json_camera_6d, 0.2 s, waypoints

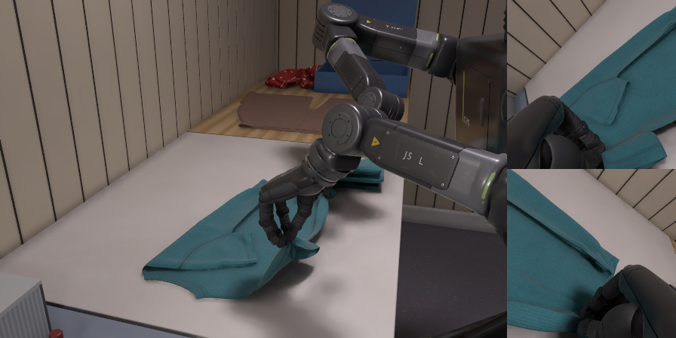R 153 46 1042, 1 93 38, -87 -18 46, 0, tips 16 41 125, 21 54 126, 4 49 126, -12 47 122, -28 49 110. L 57 105 766, 1 93 38, 87 18 -46, 0, tips 13 -44 123, 22 -51 126, 3 -49 126, -12 -47 121, -28 -49 109. Base. Camera 479, -1 -93 -38
{"right": {"position": [0.153, 0.046, 1.042], "rotation": [-0.494, 0.335, -0.802, -0.869, -0.178, 0.461], "gripper": 0.000, "thumb": [0.016, 0.041, 0.125], "index": [0.021, 0.054, 0.126], "middle": [0.004, 0.049, 0.126], "ring": [-0.012, 0.047, 0.122], "little": [-0.028, 0.049, 0.110]}, "left": {"position": [0.057, 0.105, 0.766], "rotation": [0.498, -0.333, 0.800, 0.867, 0.180, -0.465], "gripper": 0.000, "thumb": [0.013, -0.044, 0.123], "index": [0.022, -0.051, 0.126], "middle": [0.003, -0.049, 0.126], "ring": [-0.012, -0.047, 0.121], "little": [-0.028, -0.049, 0.109]}, "base": [0.000, 0.000, 0.000]}

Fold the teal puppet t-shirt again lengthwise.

{"right": {"position": [0.150, 0.041, 1.043], "rotation": [-0.495, 0.335, -0.802, -0.869, -0.179, 0.462], "gripper": 0.000, "thumb": [0.022, 0.086, 0.096], "index": [0.019, 0.027, 0.112], "middle": [0.006, 0.035, 0.118], "ring": [-0.012, 0.048, 0.122], "little": [-0.028, 0.049, 0.110]}, "left": {"position": [0.041, 0.092, 0.770], "rotation": [0.498, -0.332, 0.801, 0.867, 0.181, -0.464], "gripper": 0.000, "thumb": [0.022, -0.084, 0.096], "index": [0.018, -0.023, 0.111], "middle": [0.005, -0.034, 0.118], "ring": [-0.012, -0.047, 0.121], "little": [-0.028, -0.049, 0.109]}, "base": [0.000, 0.000, 0.000]}
